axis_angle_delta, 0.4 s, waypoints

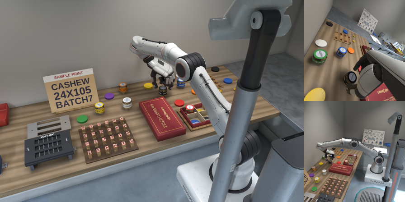R 708 28 67, -1 0 -100, -49 -87 0, 37, tips 22 26 176, 22 108 178, 9 62 106, -14 57 94, -30 56 85. Camera -435 537 914, 74 -29 -61, -35 -93 1

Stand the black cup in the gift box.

position: 0.0 0.0 -0.7; rotation: 0.60 -0.71 0.37 0.1; gripper: 3.8; thumb: 0.0 0.1 0.1; index: 0.0 -0.1 0.0; middle: 0.0 0.0 -0.1; ring: 0.0 0.1 -0.1; little: 0.0 0.0 0.0
